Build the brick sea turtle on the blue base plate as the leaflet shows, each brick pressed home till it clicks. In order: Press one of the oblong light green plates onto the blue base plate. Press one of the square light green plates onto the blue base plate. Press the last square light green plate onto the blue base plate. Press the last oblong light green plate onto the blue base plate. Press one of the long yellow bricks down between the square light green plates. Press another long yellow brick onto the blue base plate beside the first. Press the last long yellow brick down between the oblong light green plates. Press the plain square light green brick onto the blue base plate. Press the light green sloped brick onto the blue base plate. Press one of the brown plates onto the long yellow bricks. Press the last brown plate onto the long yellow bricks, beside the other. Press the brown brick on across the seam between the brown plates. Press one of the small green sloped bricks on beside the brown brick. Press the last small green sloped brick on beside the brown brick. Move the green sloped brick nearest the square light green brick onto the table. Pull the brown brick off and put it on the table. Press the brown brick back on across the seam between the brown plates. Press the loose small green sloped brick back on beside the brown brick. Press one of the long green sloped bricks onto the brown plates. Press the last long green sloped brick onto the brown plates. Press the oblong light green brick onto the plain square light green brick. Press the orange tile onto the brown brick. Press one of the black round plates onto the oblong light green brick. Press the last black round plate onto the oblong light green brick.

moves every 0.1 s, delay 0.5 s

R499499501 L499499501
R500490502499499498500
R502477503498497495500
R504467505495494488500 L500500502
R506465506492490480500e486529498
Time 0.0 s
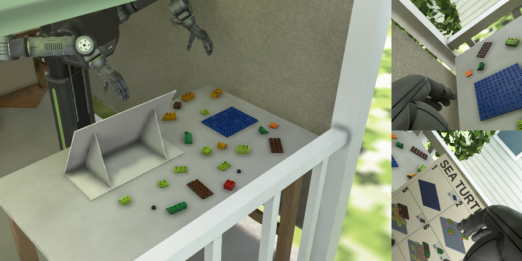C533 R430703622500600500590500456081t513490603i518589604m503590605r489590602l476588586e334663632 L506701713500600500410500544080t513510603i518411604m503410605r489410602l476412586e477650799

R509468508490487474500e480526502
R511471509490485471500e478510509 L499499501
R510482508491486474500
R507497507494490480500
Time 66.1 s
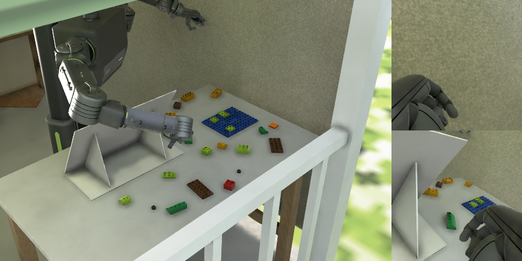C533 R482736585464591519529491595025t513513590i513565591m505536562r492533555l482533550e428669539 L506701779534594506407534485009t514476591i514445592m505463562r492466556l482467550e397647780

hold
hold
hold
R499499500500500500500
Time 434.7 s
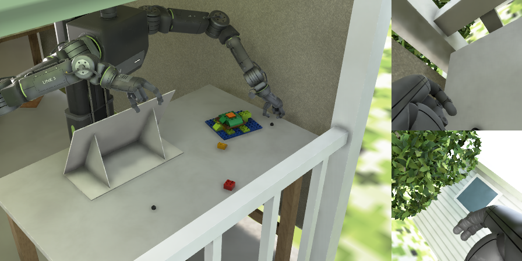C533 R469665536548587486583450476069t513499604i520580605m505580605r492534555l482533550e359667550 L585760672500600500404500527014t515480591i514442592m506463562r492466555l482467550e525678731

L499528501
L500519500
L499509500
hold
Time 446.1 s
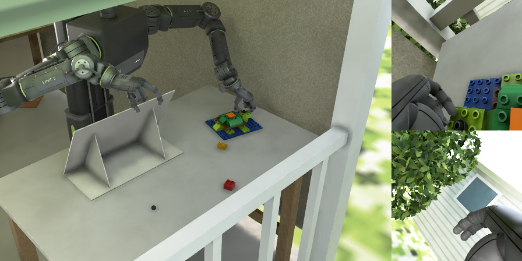C533 R469665536548587486583450476069t513499604i520580605m505580605r492534555l482533550e359667549 L555757679500600500404500528014t514480590i515442591m506463562r492466555l482467550e516675750

Lt500497500i501505500
Lt500501500i499500500
Lt500499499i500503499r500500499
Lt501497497i501504497m500500497r500500497l501500498
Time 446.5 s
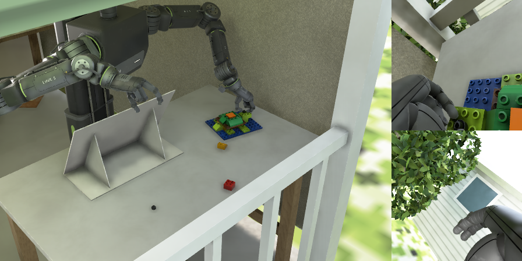C533 R469665536548587486583450476069t513499604i520580605m505580605r492534555l482533550e359667549 L555757679500600500404500528006t515475590i515448591m506463562r492466555l482467550e516675750

hold
L499501500t501495498i501505498
Lm500500497r500500498l500500498
L499502500r500500498
Lm500500497r500500498l500500498
hold
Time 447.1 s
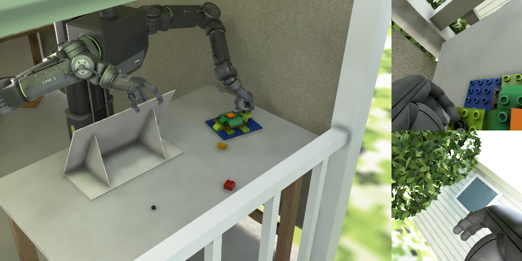C533 R469665536548587486583450476069t513499604i520580605m505580605r492534555l482533550e359667549 L556757680500600500404500528004t515474590i516451591m506463559r492466553l482467548e516675750

Lm500500498r500499498l500499498
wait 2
L499500501t500498499i500503499
L500499501t501500500i500501500m500500501r500501501l500501501
Lt500501500i500499500
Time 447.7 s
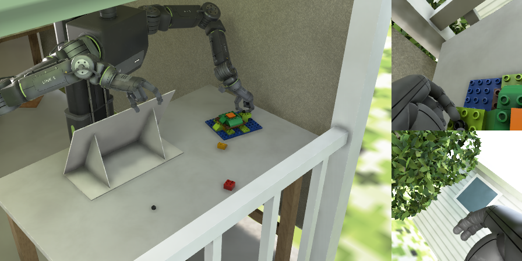C533 R469665536548587486583450476069t513499604i520580605m505580605r492534555l482533550e359667549 L555757679500600500404500528004t515474590i515451592m506463555r492466549l482466545e516675749

L500498501t500502500i500498500
L499497500t500503500i500497500
L499495500t499504500i499494500m500500502r500500501l500500501e501497499
L499492500t499501500m500500504r500500503e500494502
L498488501m500500505e499493503
L491489504t500499500r500499503l501500501
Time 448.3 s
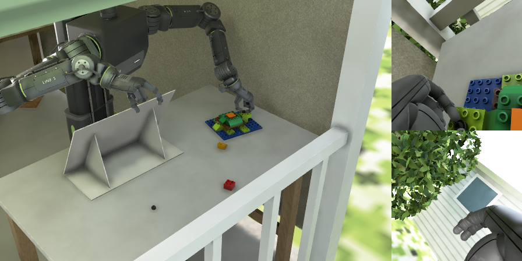C533 R469665536548587486583450476069t513499604i520580605m505580605r492534555l482533550e359667549 L556757679500600500404500528006t515475590i515450592m506463556r492466550l482467545e516675750

L485494507m499500503r500500503l501500501
L486499506r500500502l500500501
L492502504l500500501
L497503502l500500501
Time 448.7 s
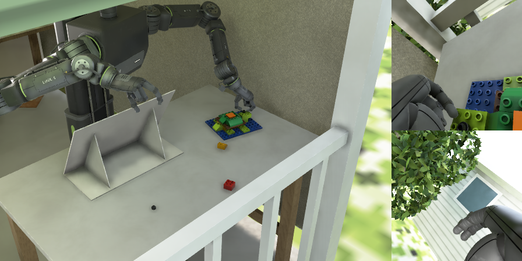C533 R469665536548587486583450476069t513499604i520580605m505580605r492534555l482533550e359667550 L555755679500600500404500528011t514478590i514444592m506463559r492467552l482467546e516673750

L499504501l500500501
L499505500l500500501
L499505501l500500501
L499505501l500500501
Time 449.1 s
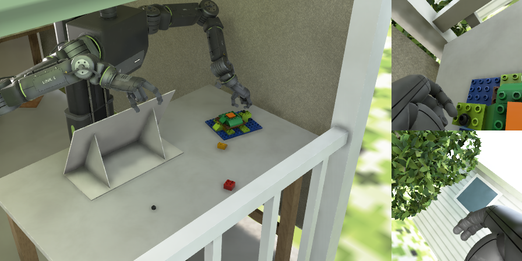C533 R469665536548587486583450476069t513499604i520580605m505580605r492534555l482533550e359667550 L551753681500600500404500528011t514477590i514444592m505463562r492466555l482467547e514673753

L500505501l500500501
L500505500
L499506500i500499501
hold
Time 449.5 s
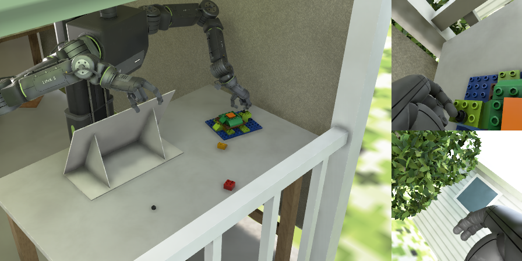C533 R469665536548587486583450476069t513499604i520580605m505580605r492534555l482533550e359667550 L551755681500600500404500528011t514477590i514444592m505463562r492466555l482467549e514673752

hold
Li499498503
hold
Li499497504
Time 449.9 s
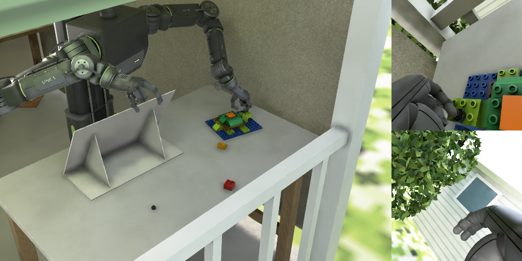C533 R469665536548587486583450476069t513499604i520580605m505580605r492534555l482533550e359667550 L552756681501600500404501528010t514477590i515445590m505463562r492466555l482467550e514674752

hold
L499500501
L500495501500500500500i499496504
L500492501i499496504
L500491500
L498492501i500501500
L497495501500500501500i500502498
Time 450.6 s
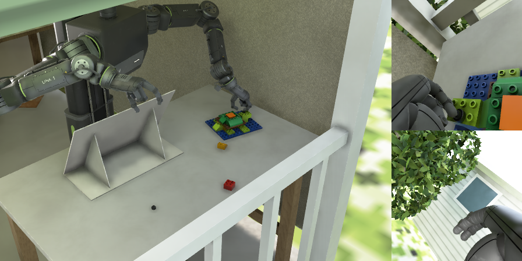C533 R469665536548587486583450476069t513499604i520580605m505580605r492534555l482533550e359667549 L552756681501600499404501528010t514477590i515445590m505463562r492466555l482467550e514674752

L497498500
L499501500
L500503500i500501499
L499504500
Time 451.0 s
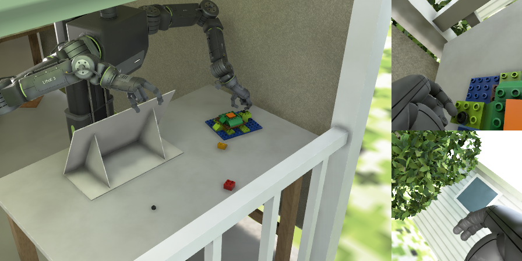C533 R469665536548587486583450476069t513499604i520580605m505580605r492534555l482533550e359667550 L552754681501600500404501528012t514477590i514441594m505463562r492466555l482467550e514673753

L499505500
L499505501
L499505501
L499506501
